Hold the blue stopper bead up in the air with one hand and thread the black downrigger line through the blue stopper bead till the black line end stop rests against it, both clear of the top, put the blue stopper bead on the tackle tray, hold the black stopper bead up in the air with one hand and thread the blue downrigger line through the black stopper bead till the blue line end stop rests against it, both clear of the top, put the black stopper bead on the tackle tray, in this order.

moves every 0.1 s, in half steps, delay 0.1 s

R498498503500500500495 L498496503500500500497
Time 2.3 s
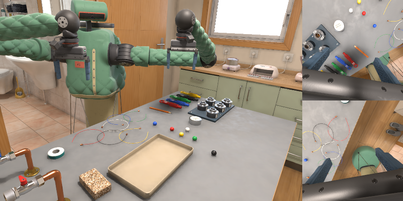C520 R422555453500600500400500503110e298517470 L537547490500600500400500504110e593548588

R502504501 L496502499499504502500
R507512497500500500483 L491514496498512503488
R513528492500502500500 L485534490496524509500
R520544487500502500483e518518490 L478552483493536514489e500520507
R531564482500504500500e535538483 L471570478491546518500e499530509
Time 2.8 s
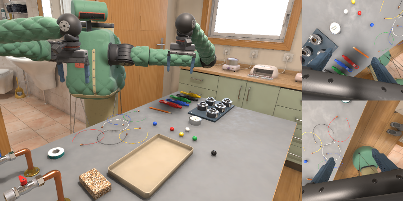C520 R424559452500600500400500504083e299519469 L535553488495600499401495515088e593548589

R538574479498504499482 L466580475487554520488e497536508
R539584478498504499500 L464586471484558521500e497534508
R538582475498504499483 L464586471480558520489e498534513
R540582476500504500500 L463586473477558521500e496528509
R542582477500504500484 L463586473475558520489e499520512
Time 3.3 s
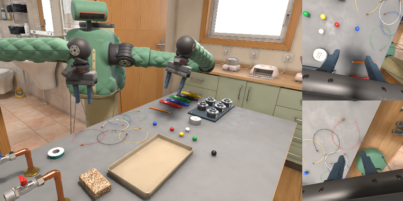C520 R435582444500600500400500508041e310531464 L525577480473596492427485566064e592559594

R540582476498504499500 L464584471472556517500e498514506
R537580477498504499491 L466586472470554516494e498520503
R532566480498504499500 L469572475471548515500e498516499
R526554486 L474560481475538512500e499506497
R518534490498502499500 L482540488482526510500
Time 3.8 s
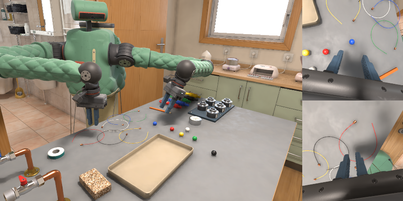C520 R444601439499600500401499511016e319540462 L518596473456589487462495592047e592564595

R509520497 L489524495489516505500
R503508499 L494508498
R500502500500500500497 L497500501497502501497
L499496502499500502497
L499496502500500500500
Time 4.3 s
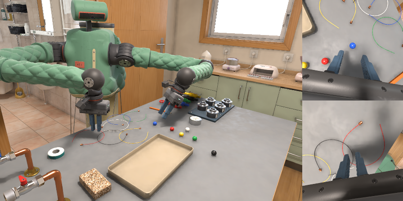C520 R446605438500600500401500512013e322544461 L516602472452586486472500596044e592564596

hold
hold
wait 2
L498496503
R498494503 L497494505
R495492504 L497492505
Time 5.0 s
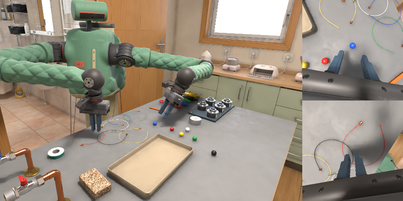C520 R446605438500600500401500512013e322543461 L516601472452587486472500596044e592564595

hold
hold
R499498502
R501500503
R502514511
R504530519498502499500
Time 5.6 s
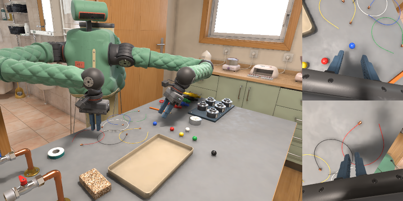C520 R446605438500600500401500512013e322544461 L516601472452587486472500596044e592564596

R503534517
R503528509
R499518504
R498512503
hold
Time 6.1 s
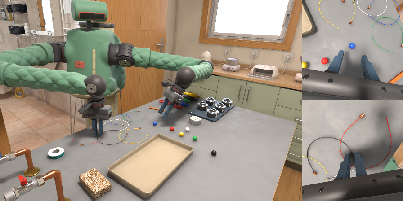C520 R447613440500600499401500512013e322547461 L516601472452587486472500596044e592564596

R499500502
hold
hold
R499498502
R498500503
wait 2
R498498503
R498496503501500498488
hold
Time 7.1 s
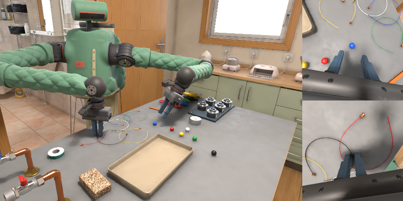C520 R447614441500600499401500512013e322548461 L516601472452587486472500596044e592564596

R497496501500500500500
hold
R499496502
hold
hold
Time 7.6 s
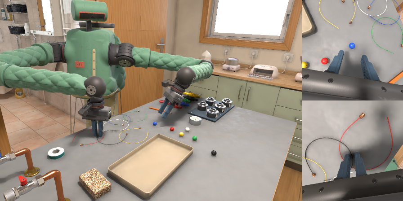C520 R447614441500600500401500512000e322548461 L516601472452587486472500596044e592564596

hold
R498496499
R498488489
R498482474
R498490463
R498502460500500500513
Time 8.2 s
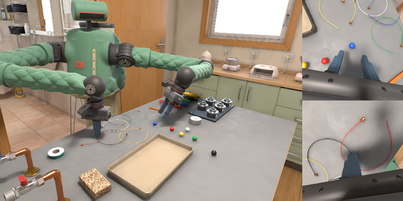C520 R447612438500600500401500512000e322547461 L516601472452587486472500596044e592564596

R498506474
hold
hold
R499492502
R499474502500502500500
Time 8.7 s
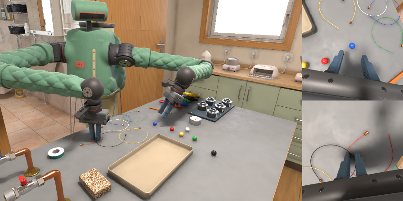C520 R447613432500600500401500512013e323548461 L516601472452587486472500596044e592564596

R501460506500510500500
R507466512500530500500
R512480518500550500500
R515492522500560500500
R516494523498564499500
